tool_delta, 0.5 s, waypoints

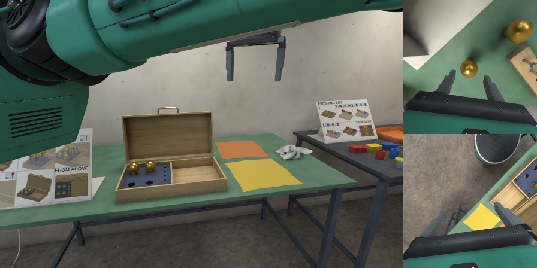R 129 17 527, 0 100 0, -87 0 50, 110. L -680 379 942, 4 100 6, -78 0 63, 63. Base. Camera 494, -1 30 95, 100 2 0

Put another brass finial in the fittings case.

R500500500 L501498555499500501500 B500500500
